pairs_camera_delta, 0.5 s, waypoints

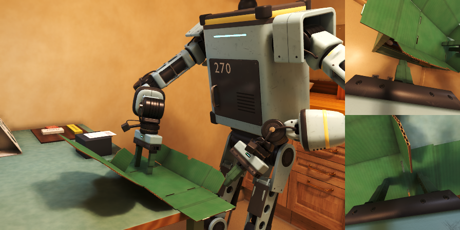R -102 180 1104, -16 98 8, -57 -16 80, 74. L 167 205 972, -66 74 15, -50 -58 64, 0. Base. Camera 1205, 2 -98 -19

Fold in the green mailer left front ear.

R: position x=+1 y=+13 z=+3 rotation rx=-0.1 ry=+0.0 rz=-0.4 grip=-1 | L: position x=-45 y=-30 z=-33 rotation rx=-0.5 ry=+4.0 rz=-1.5
